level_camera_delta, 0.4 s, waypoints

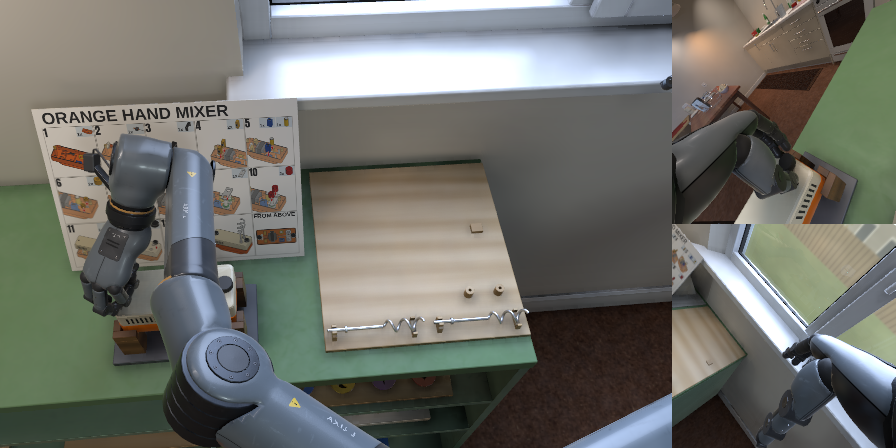R 521 606 581, 0 100 0, -40 0 92, 96, tips 17 -13 122, 29 106 123, 6 107 125, -18 107 121. L -298 855 421, -1 100 0, 41 0 91, 31, tips 16 -23 124, 26 -71 124, 6 -70 125, -13 -40 67. Camera 1011, 3 84 53, 100 -4 0

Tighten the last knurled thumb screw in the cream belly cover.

R501500499500499500500t500500500i500500500 L500500499500500500499t501500500i499501500m500500499r500500500
